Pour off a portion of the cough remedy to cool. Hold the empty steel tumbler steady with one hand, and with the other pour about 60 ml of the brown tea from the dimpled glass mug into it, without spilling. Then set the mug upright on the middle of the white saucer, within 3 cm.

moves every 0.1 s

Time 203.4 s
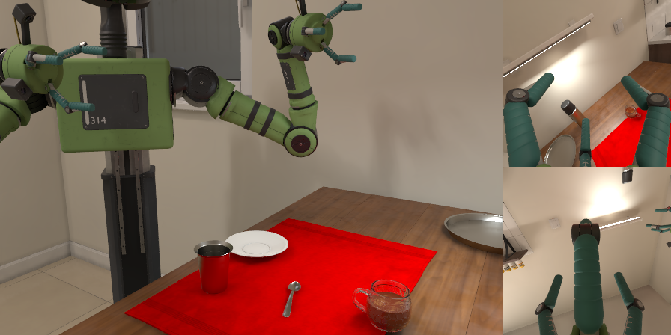C513 R432501426592507462533534588102e341556452 L547482467548507412412499452102e533545532

hold
R501501500499499500500 L500502499500499501500
R502503501497498501500 L500505497499498502500
R505507501493497503500 L500510493498497505500
R508511502490495504500 L500516489497495508500
R511515503485493506500 L500523484496493511500
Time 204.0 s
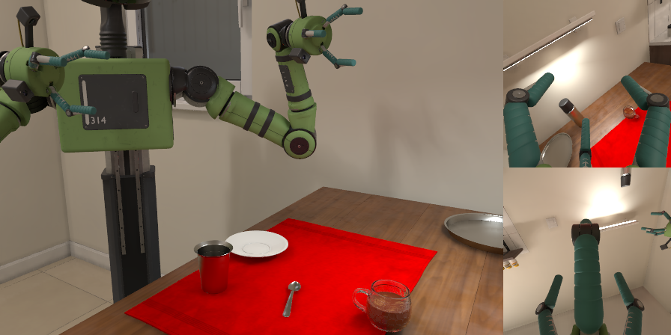C513 R433503426593507464530541586102e340556453 L547485466550508414414494450102e532547531

R513519503482491507500 L500528481496490514500
R514521504480490508500 L500532479495489515500
R514522504479489508500 L500533479495489516500
R515523504479489508500 L500534478494489516500
R515523504479489508500 L499533478494489516500
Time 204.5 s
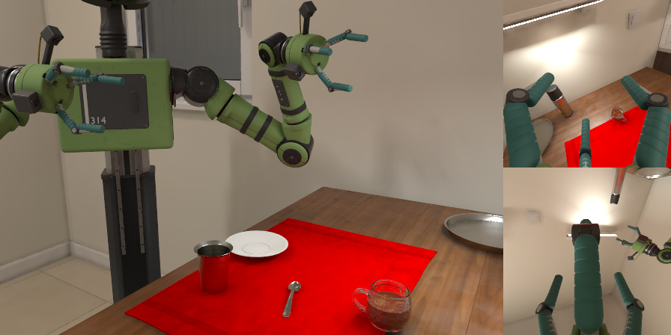C513 R439511428597508476513565575102e337557455 L547497458560513421425474439102e529552529

R515523504479489508500 L499533478494489516500
R515522504478489508500 L499533478494489516500
R515522504478489508500 L500534478495489517500e505493503
R515523504478489508500 L499534478495489517500e522466522
R515523504478489508500 L500534478495489516500e534442532
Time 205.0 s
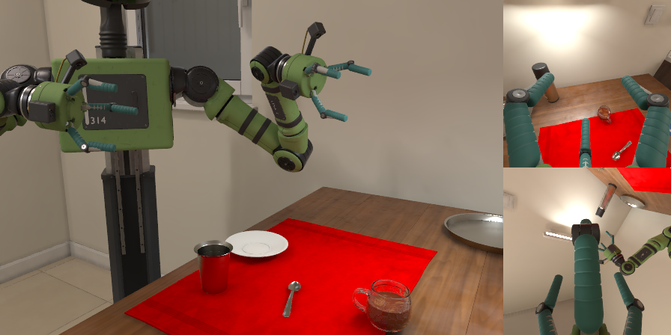C513 R445520429598513487495585552102e336555454 L547510448568522430444453432102e529552528

R515523505478489509500 L499534479494489516500e532436523
R515523504479489509500 L499535478494489517500e524445506
R515523504479489509500 L500534478494489517500e515459492
R515524503479489508500 L501534478495489517500e508473482
R515523504478489508500 L501534479495489517500e504484479
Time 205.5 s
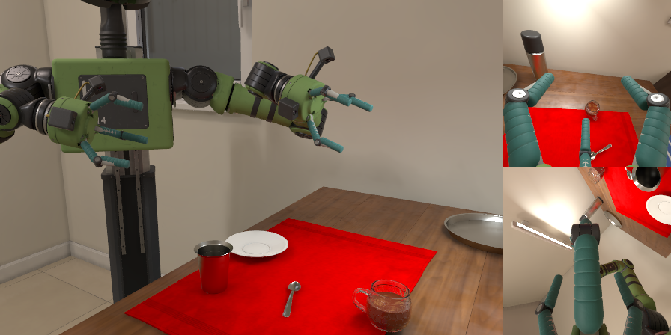C513 R451529431597523497479595522102e339553451 L547524439572532439468437429102e538533530

R515523504478489508500 L500534479495489517500e500493475
R514523504478489509500 L499534479495489516500e497501474
R514523503479490508500 L498534478495489516500e495507473
R514523503479490508500 L498534478495489516500e493511474
R515523503479490508500 L498534478494489516500e491513474
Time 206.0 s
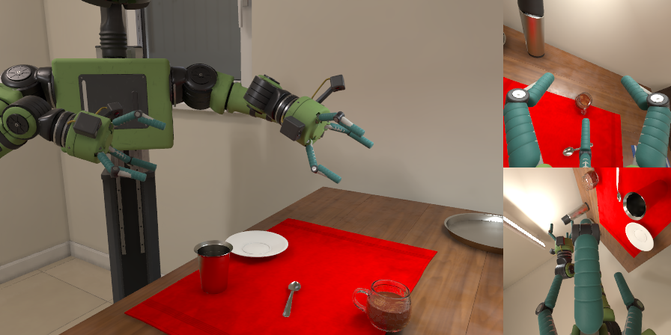C513 R457539433594533503467594489102e343552449 L547538431573544448495427432102e537533520

R515523504478489509500 L498534478494489516500e490515476
R515523504479489509500 L498534478494489516500e488517477
R514523503479489509500 L498534477494490517500e487518478
R514523503479489508500 L498534477494490517500e486518478
R514523503478489508500 L498534478494489516500
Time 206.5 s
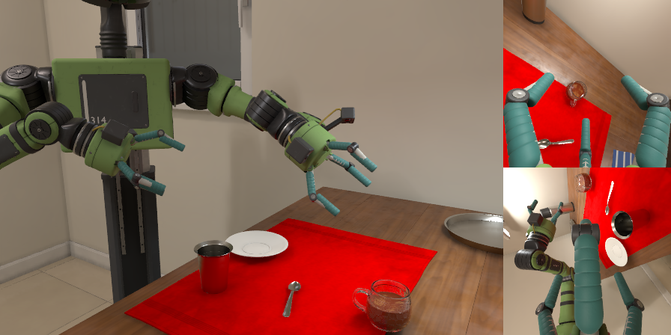C513 R463548434589545505461581456102e349549446 L546552421568557454523424439102e532540510

R514524503478489508500 L499534479495489516500
R514526502478490509500 L499535480495489516500
R513530501479490509500 L501538482495490515500
R513534501479490508500 L502541485495491514500
R511535500480490508500 L504541489495491512500
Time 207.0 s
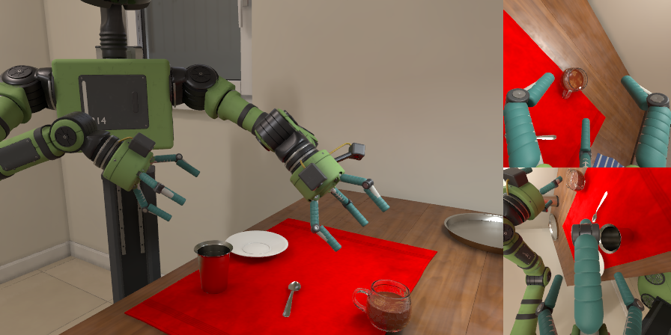C513 R469559435582557502462559429102e355548444 L546567413561568460547427450102e526546502

R510535500482490507500 L505539493496493511500
R507529500485492506500 L505532496497494509500
R505522500489494504500 L504524497498496506500
R503514500493497503500 L502515498498497504500
hold
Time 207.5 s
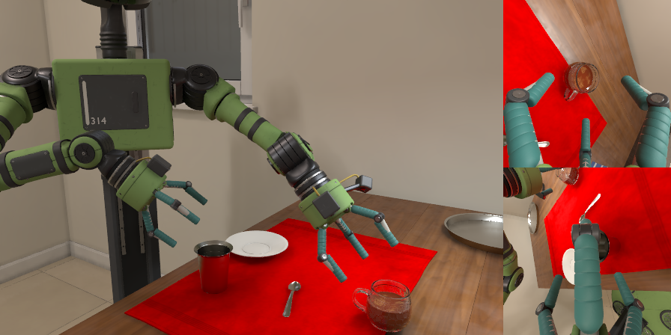C513 R472571435578563499466540415102e359548444 L548579411556573461560432458102e523550502

L500503500
hold
hold
R501504499500498500500 L502504499500502500500
R502510498500496499500 L504509497500504500500
R504521497500493500500 L509518493500507500500
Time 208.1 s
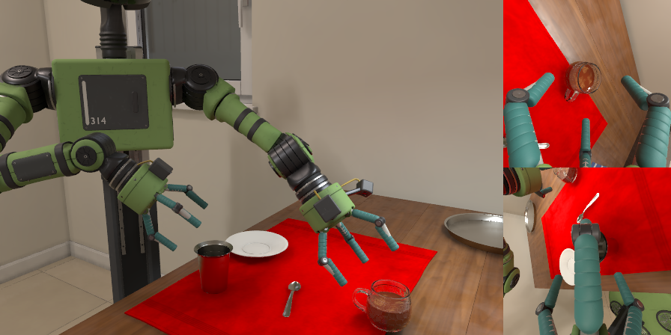C513 R472572435578563499468539414102e359548444 L549581411555573460560432458102e523551502

R506529497500490500500 L512525490500509500500
R509532497500490500500 L515530489500510500500
R511531498500492500500 L515530489500509500494
R514526500 L513527489
R515521501500498500500e515500501 L511522490500503499496
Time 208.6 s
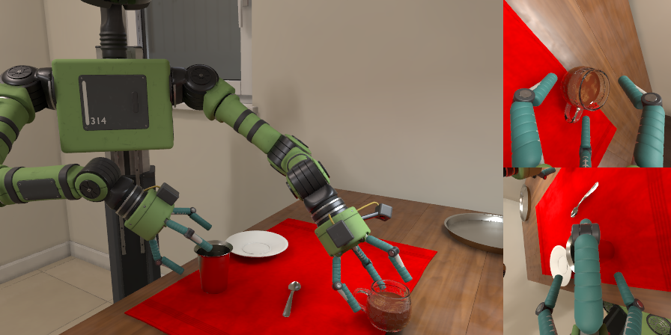C513 R476584434577563508478539411102e364551446 L554592407550574455555432451096e522552503

R513515501e513495498 L508516491
R510510500e509492497 L506511494
L503506496
hold
hold
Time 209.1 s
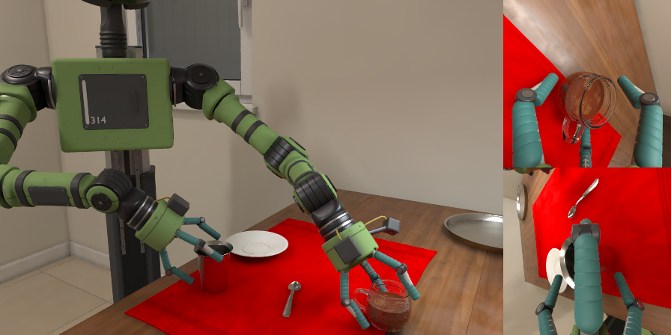C513 R480588434577563509478539410102e368549445 L557597404551573454554432450094e520553500

R500500500500500500473 L500499500500500500468
hold
hold
L499502500500500501500
L500502500
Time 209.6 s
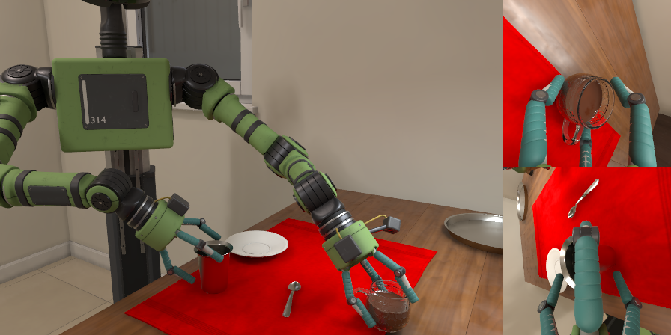C513 R480588434577563509478539410089e368549445 L557596404551573454553431450077e520553500

hold
hold
hold
hold
R500501500500500500490 L499499501
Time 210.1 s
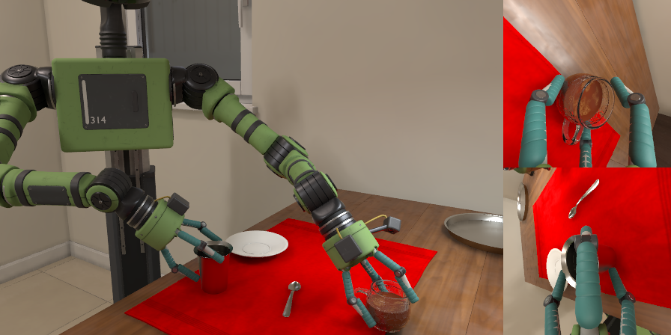C513 R480588434577563509478539410082e368549445 L557596404550573454554432451077e520552500

L498495501
L496488502
L495480503
L493473505500502500500
L489469507500504500500
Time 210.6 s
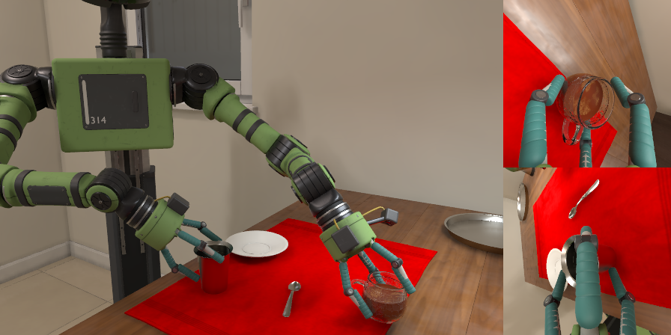C513 R480588434577563509479539410082e367549445 L555591405550573454554432450077e522551501

L484471510500508499500
L480474512500512499500
L475479515501516499500
L472483516501519500500e519487529
L469487518501522499500
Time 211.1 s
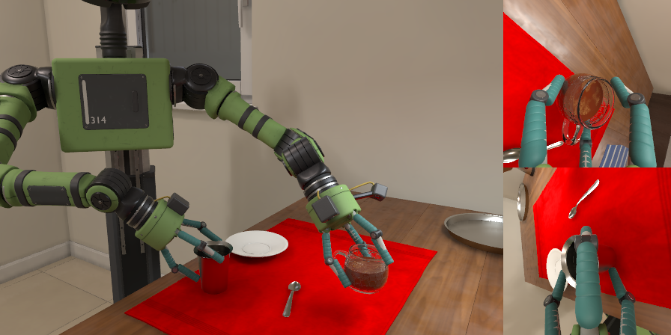C513 R480588434577563509479539410082e367549445 L547581410542573446544432442077e528548510

L467490519501524499500
L466491520501524499500
L466490520501524500500
L466490520502524500500
L466490520502525499500
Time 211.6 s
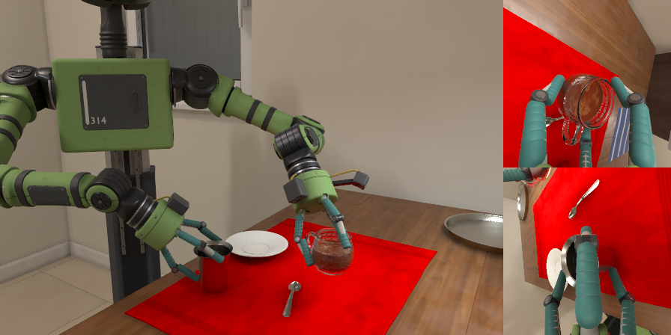C513 R480588434577563509479539410082e367549445 L534577418524573436522432430077e534541522

L466490520501525499500
L466491521501525499500
L466491521501525500500
L466490521501525499500
L466490520501524499500
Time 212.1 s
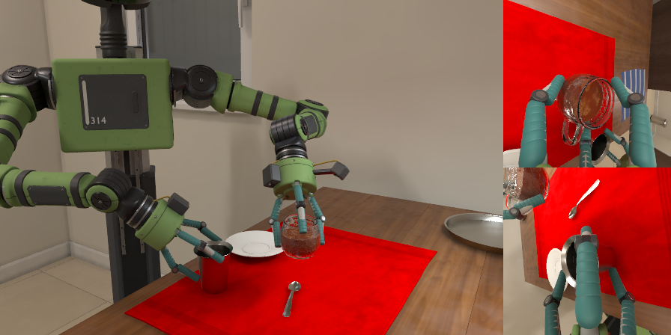C513 R480588434577563508479539410082e367549445 L520573426502574433496433426077e539531531

L466490521501524499500
L467490520501523499500
L467491519501523498500
L469493516502520496500
L470495513503517492500
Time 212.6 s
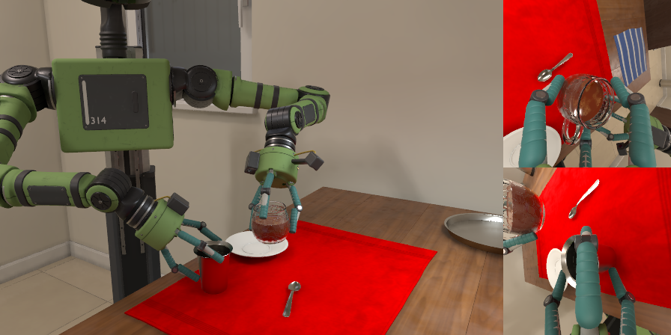C513 R480588434577563508479539410082e367549445 L506570434483576437470435430077e540523535

L472498509504512488500
L474500505504509484500
L477502501504505482500
L479503499503502480500
L482502497503500481500
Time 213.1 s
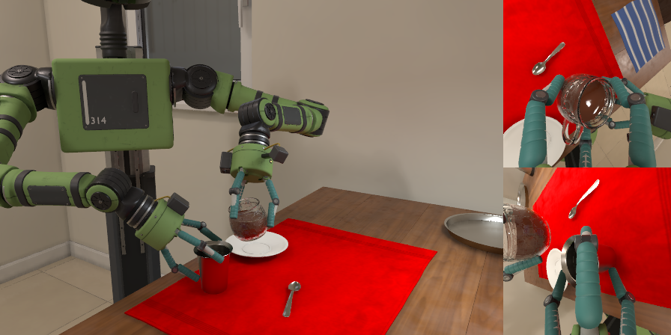C513 R480588434577563508478538410082e367549445 L496570436492582443449448431077e538533527

L485502497502500483500
L489500497502500487500
L492500499501500491500
hold
hold
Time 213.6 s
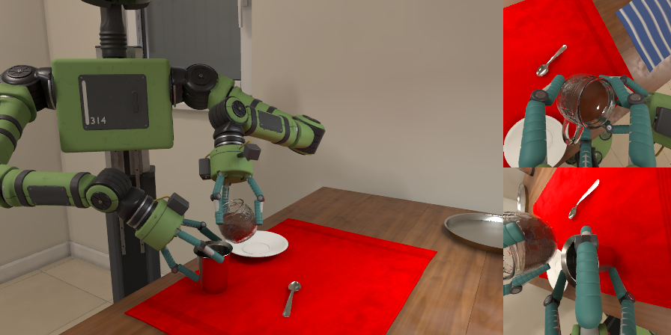C513 R480588434577563508479539410082e367549445 L491571435508583445441460430077e533541516

hold
hold
hold
hold
hold
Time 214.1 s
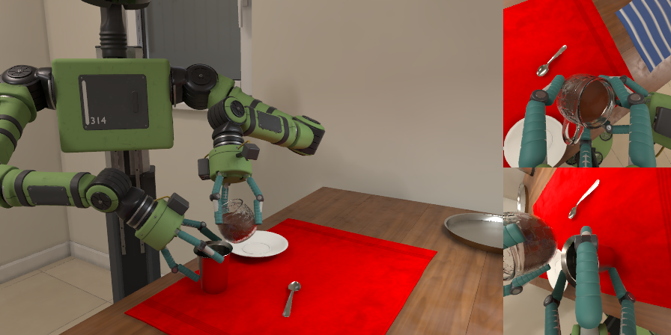C513 R480588434577563508479539410082e367549445 L491570435508583445441460430077e533541515

hold
hold
L498499498498502498500
L496498497496503496500
L493499497496503491500
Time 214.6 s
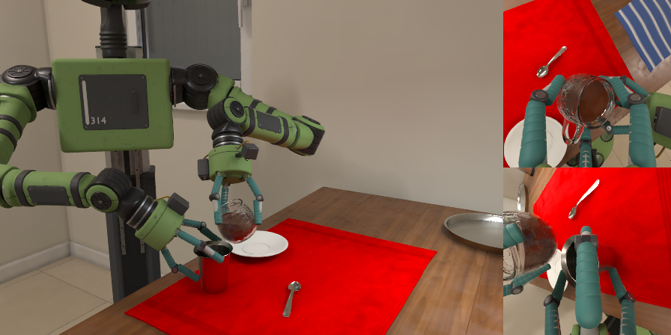C513 R480588434577563508479539410082e367549445 L491570435508582444439460432077e533542515

L492499498498502487500
L492499498501501484500
L494499499503500482500e485508469
L499500500503500481500e488501471
L504500501503500481500e493493475
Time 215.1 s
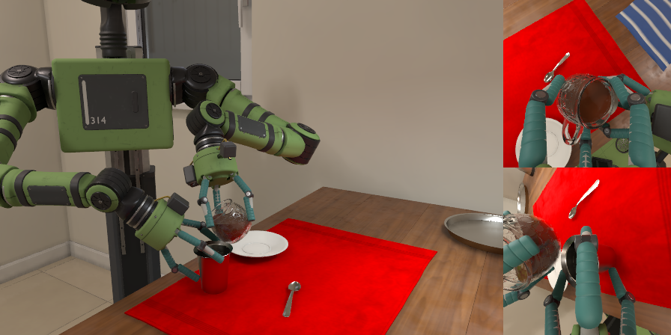C513 R480588434577563508479538410082e367549445 L488570434525579444431474433077e528545506

L507500501503500483500e498489481
L508500501503500485500e499486483
L507500501502500487500e499488486
L505500501502500489500e497491487
L502500501502500490500e496494487
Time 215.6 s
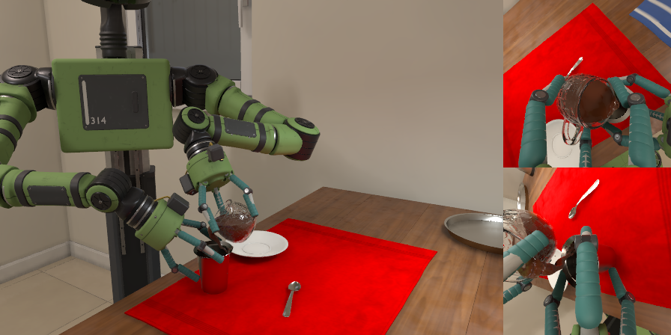C513 R480588434577563508478539410082e367549445 L491571435541574447427492432077e527541499

L501500500502500490500
L499500500501500490500e493495485
L499500500501500490500
L499500500501500490500e494488483
L499501500502500490500e495483481
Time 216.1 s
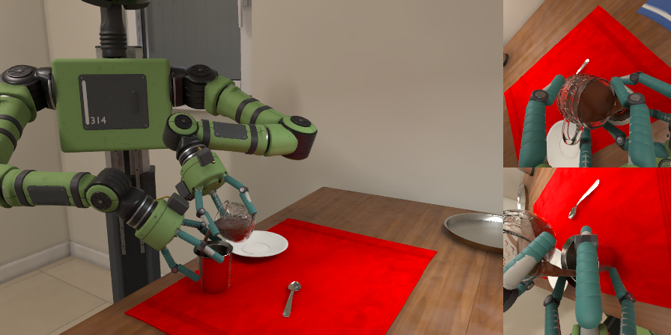C513 R480588434577563508479538410082e367549445 L491571435551569448427503432077e525539494

L498501499502500491500e495473477
L498500500502500491500e494467475
L499500500502500491500e492462474
L500499500502500491500e490465476
L500499500501500493500e491471481
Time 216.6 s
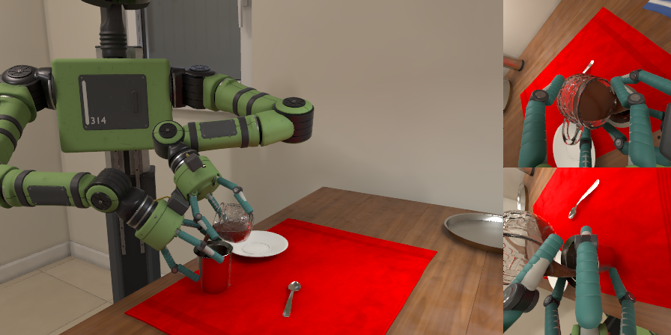C513 R480588434577563508478539410082e367549445 L490571435560562450428515433077e522526484

hold
L499499500e495487492
Le497490495
L498499500
Le496490495
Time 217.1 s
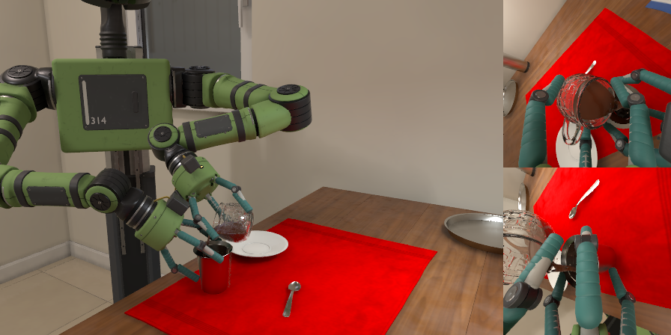C513 R480588434578562509479539410082e367549445 L490571435562561450428517433077e521520480

L498500500500499502500
L498499500500500505500e502489501
L498499499499500509500e508485506
L498498499498500514500e512483512
L497498500497499518500
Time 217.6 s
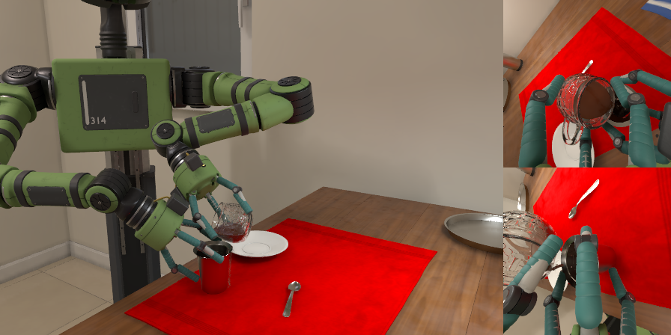C513 R480588434577563509479539410082e367549445 L489571434557565449427511433077e522516481

L498499501497499521500
L498499500496500523500
L498499500496500524500e525496536
L499498500496500524500
L499498500496500524500
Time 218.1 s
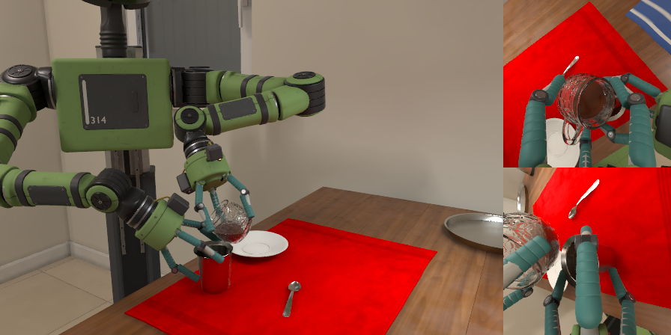C513 R480588434577563508478539410082e367549445 L489571434535577446428484432077e531513494

L501497500496500524500
L503497500496500525500
L507497501496500525500
L510497502496500524500
L514496502496500524500
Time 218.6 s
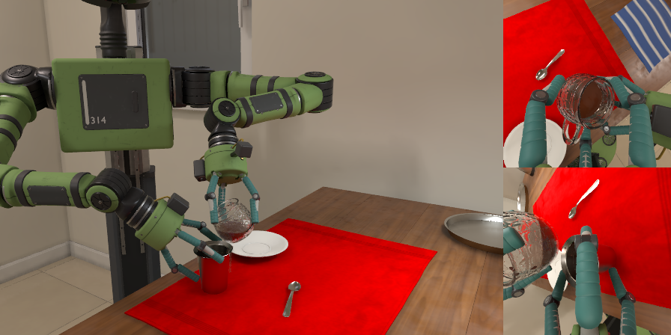C513 R480588434577563508479539410082e367549445 L490570435507581441439457433077e539514513

L517497504496500524500
L519497507496500523500
L519499513496500522500
L516501524496500519500
L513505535497500516500
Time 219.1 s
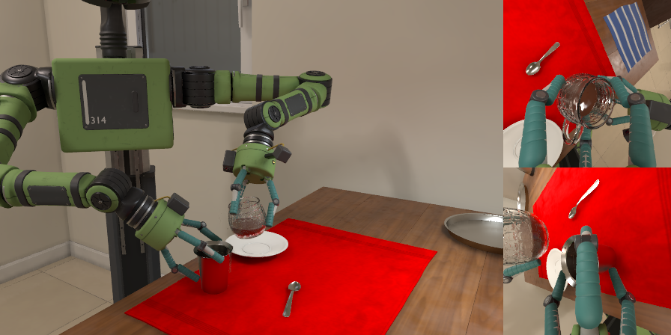C513 R480588434577563509479539410082e367549445 L497569438482576437456437436077e541513534

L509509548498500512500
L507512558498499510500e487494568
L505515563499499508500e481492569
L504517563499499507500e476492567
R500501500 L503519557499500506500e475491555
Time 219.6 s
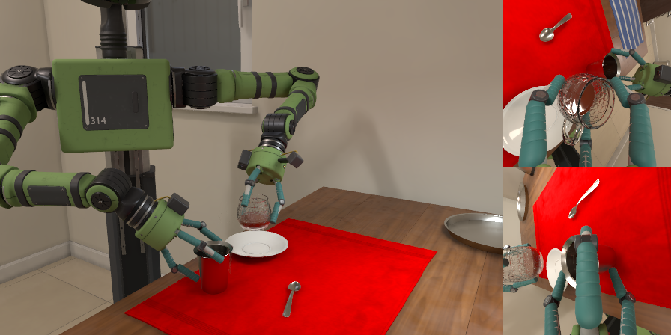C513 R480588434577563508479538410082e367549445 L500574461472570435466429438077e535511561

L503522548499500505500
L502524537500500503500
L502524526
L501520516
L501514509
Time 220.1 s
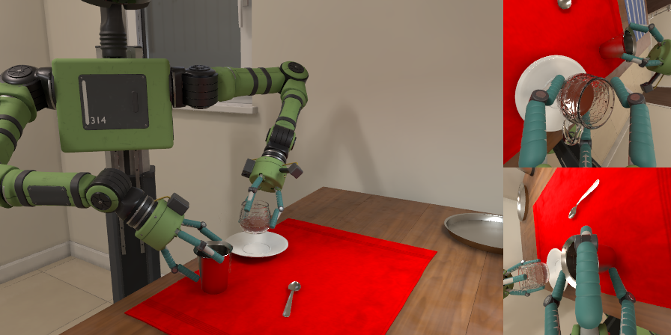C513 R480588434577563508479538410082e367549445 L501583476469568434469427439077e529507572

L500508505
hold
hold
hold
L501503499
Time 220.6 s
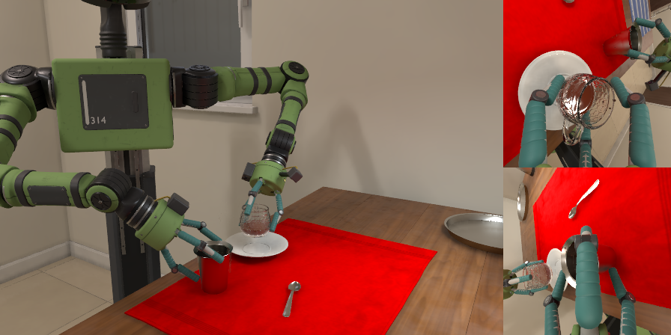C513 R480588434577563508479538410082e367549445 L501585477469569434469427439077e529507572

L501507499
L501514498
L501518498
L501519498
L501517498
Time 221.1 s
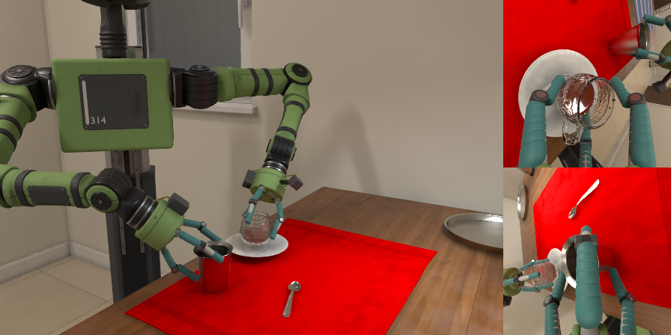C513 R480588434577563508478538410082e367549445 L501590476469569434469427439077e532509568

L500512499
L500508500
L500504500
hold
hold
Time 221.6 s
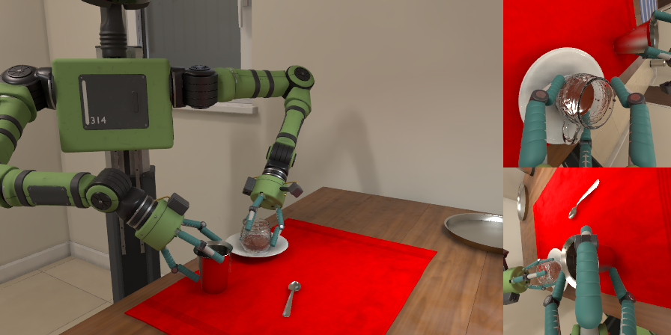C513 R480588434577563508479538410082e367549445 L501594476469569434469427439077e533511566

hold
R500501500500500500519 L500500500500500500520
hold
hold
hold
